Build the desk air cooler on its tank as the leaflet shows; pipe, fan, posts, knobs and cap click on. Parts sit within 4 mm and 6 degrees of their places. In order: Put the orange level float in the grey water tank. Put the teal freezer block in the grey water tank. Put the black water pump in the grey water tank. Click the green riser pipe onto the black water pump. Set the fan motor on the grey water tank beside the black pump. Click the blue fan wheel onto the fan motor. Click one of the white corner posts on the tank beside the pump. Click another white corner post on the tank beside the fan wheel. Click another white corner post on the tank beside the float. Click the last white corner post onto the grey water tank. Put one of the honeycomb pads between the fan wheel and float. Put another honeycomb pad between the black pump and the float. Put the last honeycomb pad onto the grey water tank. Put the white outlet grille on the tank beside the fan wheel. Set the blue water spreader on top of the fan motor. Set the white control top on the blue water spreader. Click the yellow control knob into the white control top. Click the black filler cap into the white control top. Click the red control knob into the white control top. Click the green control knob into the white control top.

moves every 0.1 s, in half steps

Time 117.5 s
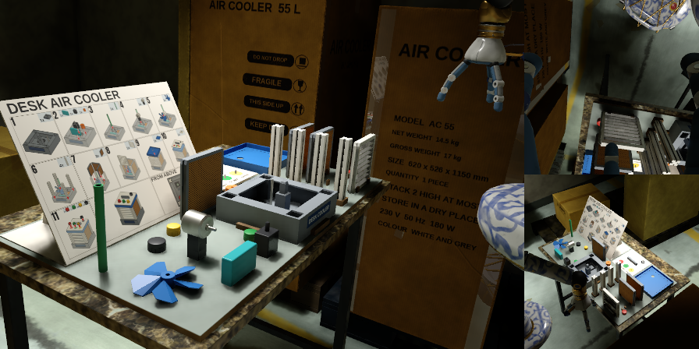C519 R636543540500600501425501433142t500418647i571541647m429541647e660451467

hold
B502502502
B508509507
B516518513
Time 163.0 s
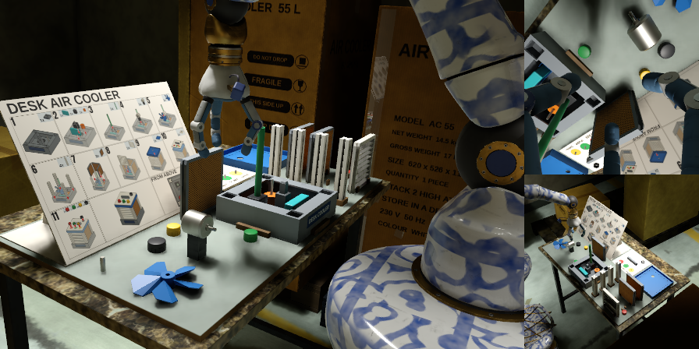C519 R485563456500600500401500516070t500457646i537522647m463522647e537464404

R452562410497468501500
R463570431497476501500
R476570455498486499500
R487560476
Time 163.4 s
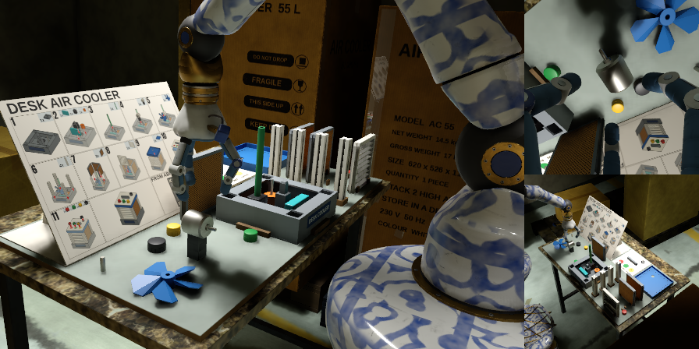C519 R478577442501600499400501501070t500457646i538522647m463522647e531466402

R495546490
R501522498499500502500
R502506501
hold
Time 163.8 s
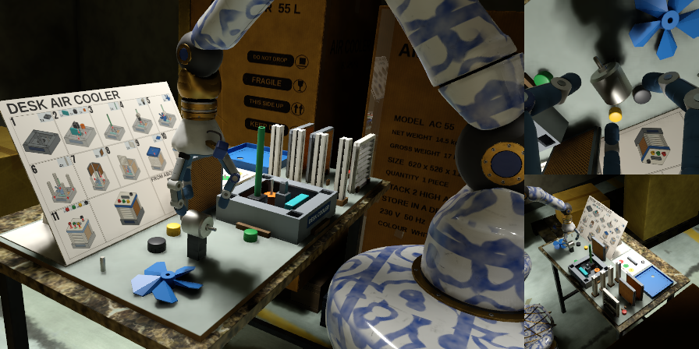C519 R477582442500600499400500501070t500457646i538522647m463522647e529468403

hold
R499526502t500505500i496497500m504497500
R499550502502502501500
R499550502t500505500i495497500m504497500
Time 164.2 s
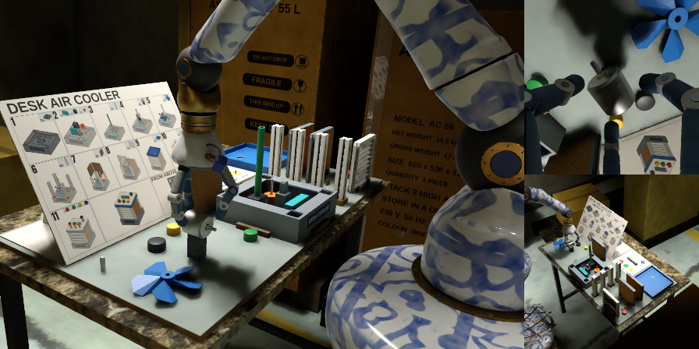C519 R477589442500600500400500502063t500461646i534519647m466520647e526471405

R500536500t500505500i495498500m505497500
R500518500t500505500i495498500m505498500
Rt500504500i495497500m505498500
R500500500t500504500i495497500m505497500
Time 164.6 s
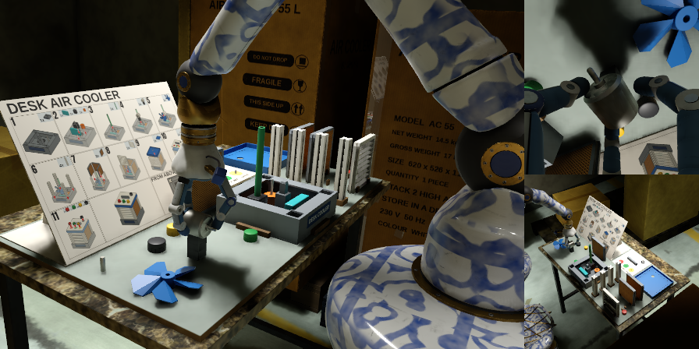C519 R477592442500600500400500502051t500466646i529517647m471517647e524473406

Rt500504500i495497500m504497500
Rt500499500i495497500m500499500
Rt500499500i495497500
Rt500504499i496498498m505496498
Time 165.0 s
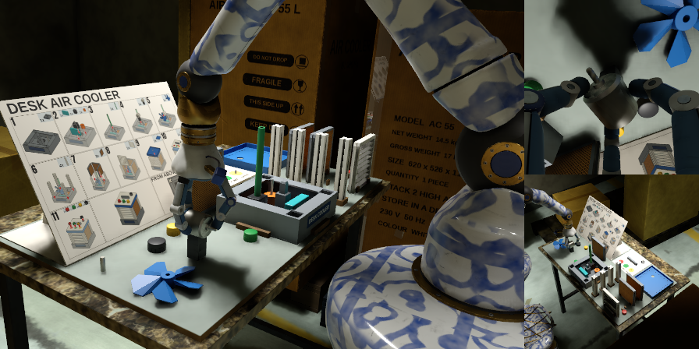C519 R477592442500600500400500502047t500466647i524514647m471517647e524473406

Rt500511497i489494495m514492495
Rt500516495i483490492m520489492
Rt500517494i482490491m521488491
R500494500
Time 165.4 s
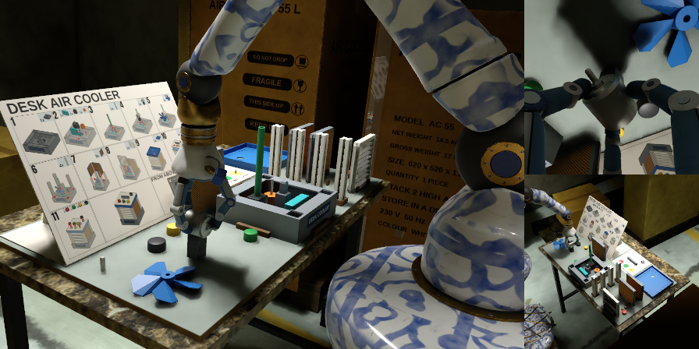C519 R477593442500600500400500502042t500469646i522513646m474517646e524473406

R500474500m519487492
R501452503i484491492
R508438507e524474481
R517434519
